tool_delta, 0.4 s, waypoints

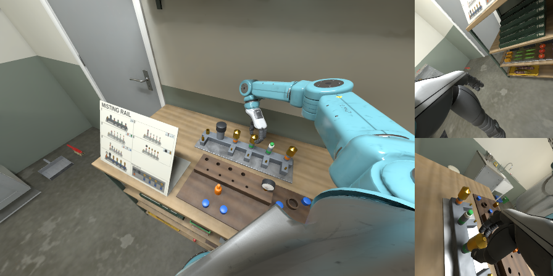R 225 463 465, 0 100 0, 29 0 -96, 40, tips 15 19 124, 24 74 125, 6 74 126. L -398 682 -189, 0 100 0, 50 0 -87, 96, tips 15 12 123, 21 -106 124, 4 -106 125. Base. Head -30 46. Camera 1435, 0 71 70, 100 0 0

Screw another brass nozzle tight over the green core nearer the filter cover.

R500500500500501500490t500505500i500496500m500494499 L500500500 B500500500
